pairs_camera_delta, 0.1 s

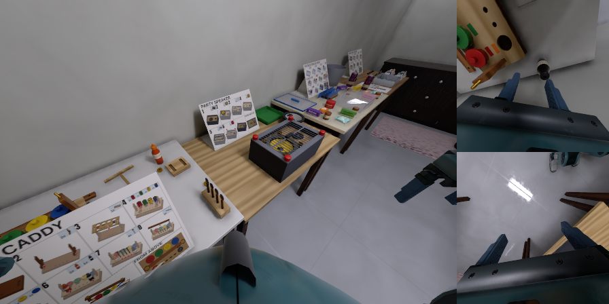R 474 109 361, 0 74 67, -100 -3 3, 110. L -680 340 263, -9 74 66, 14 67 -73, 52. Base. Camera 606, 0 -74 -67

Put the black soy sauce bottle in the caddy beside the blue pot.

R: position x=+0 y=+0 z=+0 | L: position x=-9 y=+33 z=-15 rotation rx=-0.2 ry=-0.3 rz=-0.1 | base forward=+0 left=+0 turn_left=+0.0
